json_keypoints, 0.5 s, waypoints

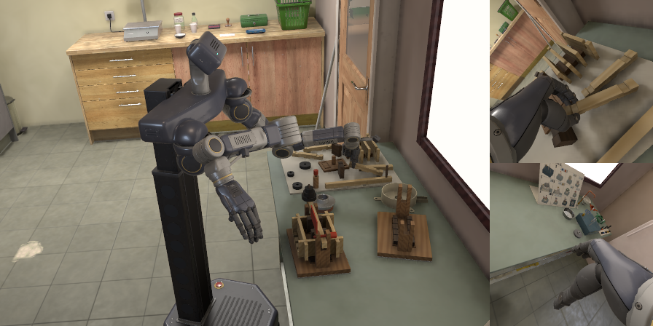R 322 -440 1119, 0 0 -100, 85 -53 0, 96, tips 15 -12 123, 21 106 124, 4 106 125, -13 107 122, -28 104 102. L 522 481 843, 0 0 -100, 11 -99 0, 16, tips 14 -30 124, 24 -61 126, 6 -62 125, -10 -40 59, -21 -40 54. Base. Camera 708 -1459 1908, -30 83 -48, 95 31 -7
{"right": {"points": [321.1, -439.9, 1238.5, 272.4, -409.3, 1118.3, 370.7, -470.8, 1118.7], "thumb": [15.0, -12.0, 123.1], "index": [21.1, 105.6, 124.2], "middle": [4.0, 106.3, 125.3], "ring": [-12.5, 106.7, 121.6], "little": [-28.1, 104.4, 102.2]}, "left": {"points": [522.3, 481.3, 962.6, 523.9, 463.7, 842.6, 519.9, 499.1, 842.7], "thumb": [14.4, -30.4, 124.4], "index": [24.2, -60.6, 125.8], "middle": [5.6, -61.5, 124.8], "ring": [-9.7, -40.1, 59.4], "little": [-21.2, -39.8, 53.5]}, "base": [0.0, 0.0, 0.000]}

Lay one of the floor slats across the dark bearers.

{"right": {"points": [321.1, -440.3, 1238.5, 272.4, -409.6, 1118.3, 370.7, -471.1, 1118.7]}, "left": {"points": [525.8, 474.0, 954.6, 528.0, 464.1, 834.6, 524.6, 484.7, 834.7], "thumb": [17.0, -50.9, 117.7], "index": [22.1, -49.0, 122.0], "middle": [5.4, -52.8, 121.3], "ring": [-9.7, -41.1, 56.7], "little": [-21.3, -41.1, 51.4]}}
